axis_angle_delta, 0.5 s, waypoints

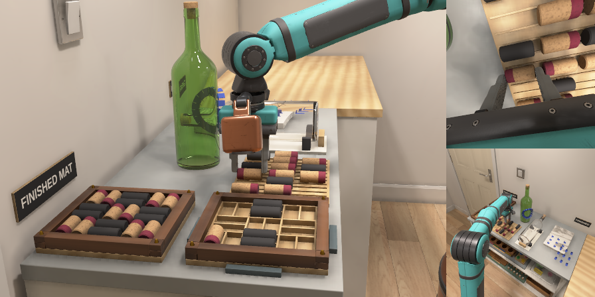R 685 478 39, 0 0 -100, -97 -23 0, 49. Camera 338 1398 405, 38 -87 -32, -92 -39 -3

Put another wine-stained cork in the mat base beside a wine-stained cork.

position: -0.2 0.8 2.7; rotation: 0.08 -0.08 -0.99 0.9; gripper: 4.0
